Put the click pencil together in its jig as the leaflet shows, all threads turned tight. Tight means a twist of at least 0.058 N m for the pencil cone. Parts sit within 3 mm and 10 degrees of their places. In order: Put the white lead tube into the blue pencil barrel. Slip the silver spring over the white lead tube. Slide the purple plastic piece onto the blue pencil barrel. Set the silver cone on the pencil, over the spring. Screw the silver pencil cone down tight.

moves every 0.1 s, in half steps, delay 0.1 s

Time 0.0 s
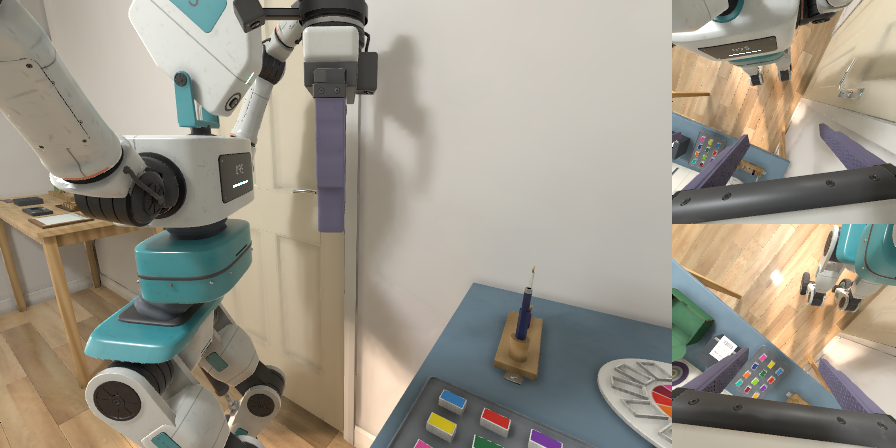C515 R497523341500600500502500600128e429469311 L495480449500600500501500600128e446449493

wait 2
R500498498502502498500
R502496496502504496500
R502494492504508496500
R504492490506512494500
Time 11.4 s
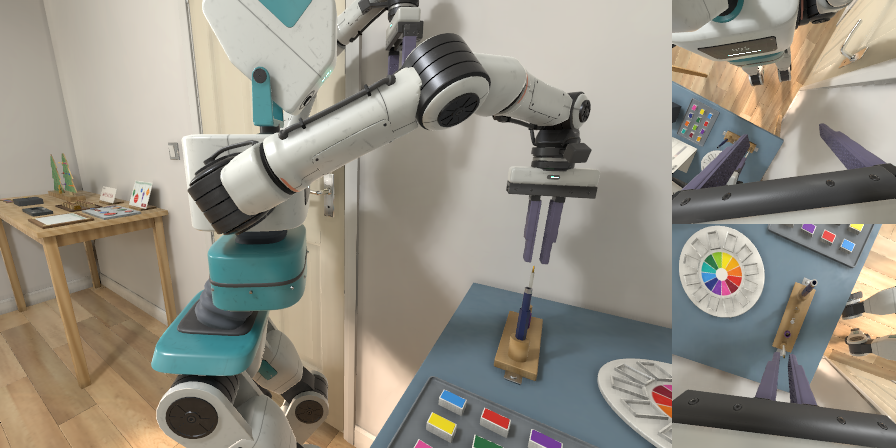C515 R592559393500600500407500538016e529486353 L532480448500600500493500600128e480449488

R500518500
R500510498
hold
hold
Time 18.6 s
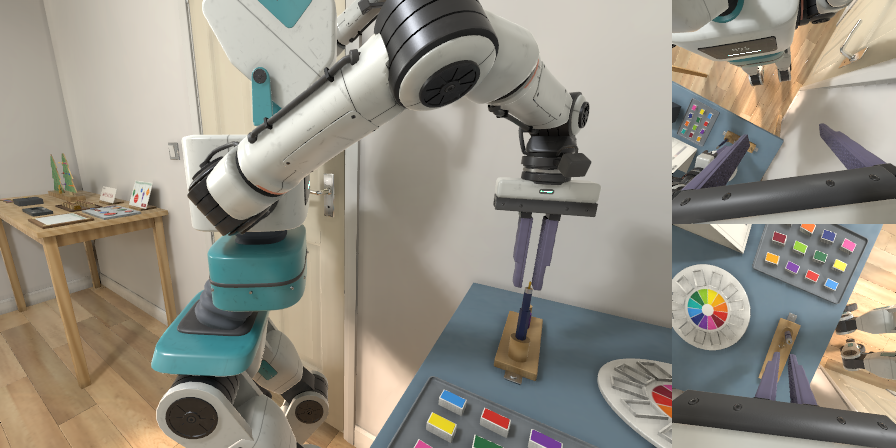C515 R577563373500600500407500537016e518483326 L532480448500600500493500600128e480449488

R512558510500512498500
R508546508500514500500
R508534506500516500500
R506524506500514498500
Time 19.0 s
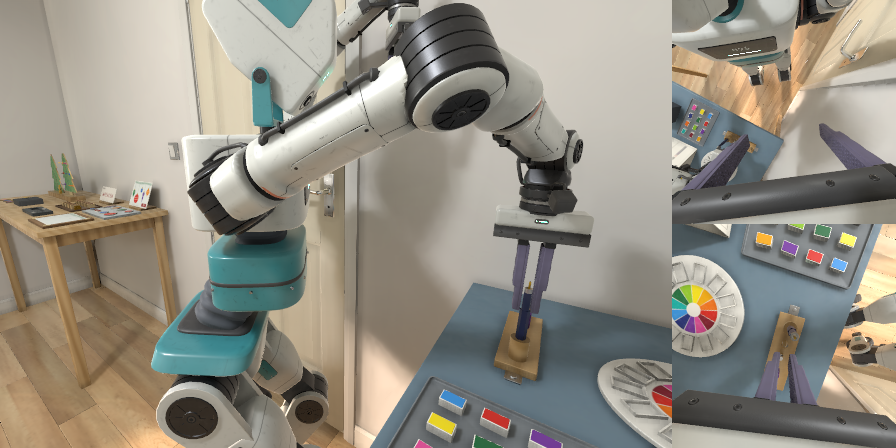C515 R580575376500600500412500548016e524488330 L532480448500600500493500600128e480449488

R502514504500510500500
R502508502500506500500
hold
hold
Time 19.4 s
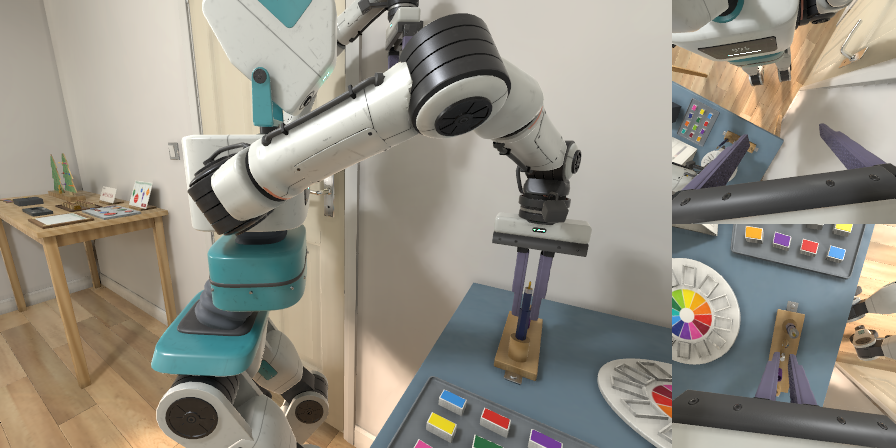C515 R581578376500600500415500552016e524489331 L532480448500600500493500600128e480449488

hold
hold
R500516500
R500532500
R500538500
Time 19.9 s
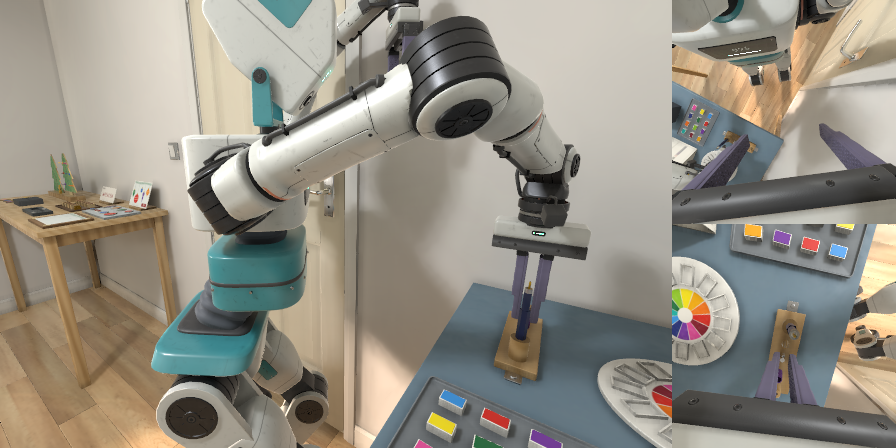C515 R581580376500600500415500552016e525489331 L532480448500600500493500600128e480449488

R500536500
R500528500
R500520500
R500512500
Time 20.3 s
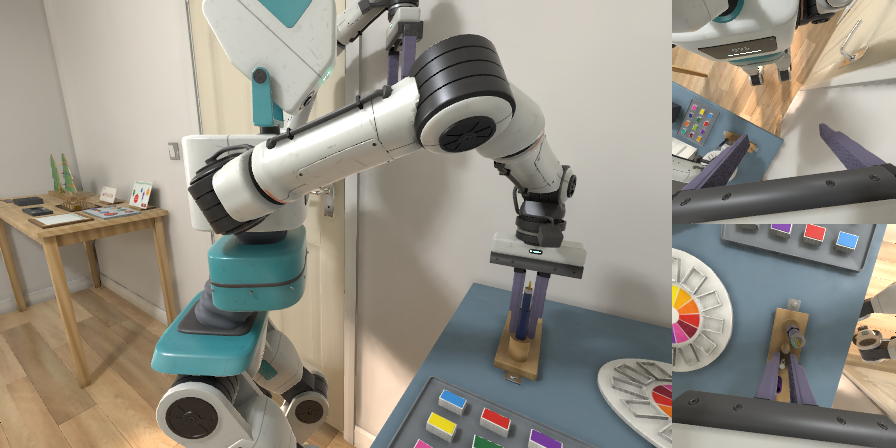C515 R581587376500600500415500552016e526493332 L532480448500600500493500600128e480449488

R500508500
hold
hold
R500500500500502500496
hold
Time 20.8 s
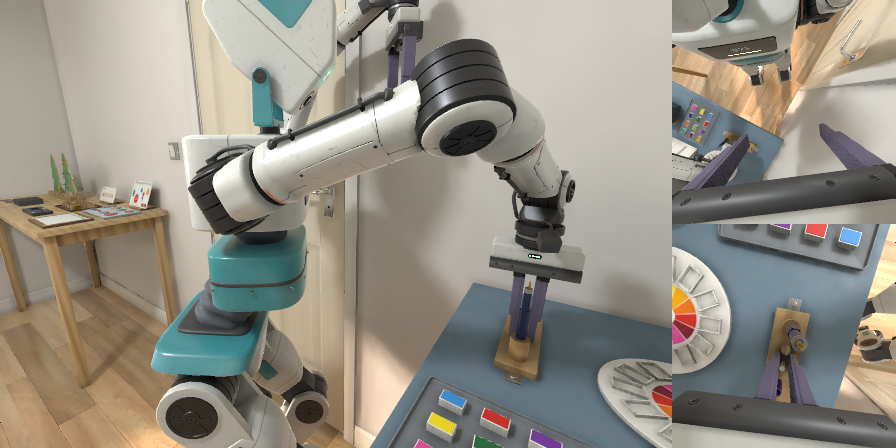C515 R581588376500600500415500552016e527494332 L532480448500600500493500600128e480449488

hold
R498498496
R496500494
R496500494
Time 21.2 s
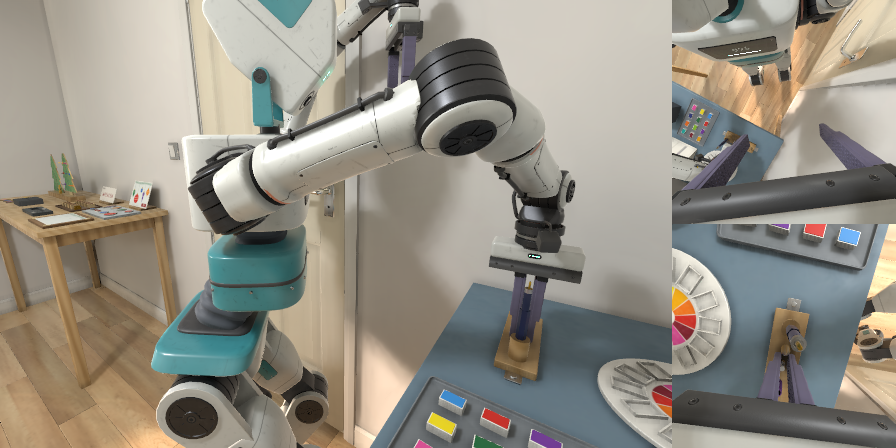C515 R580588376500600500415500553012e527494331 L532480448500600500493500600128e480449488

R496500494
hold
hold
hold
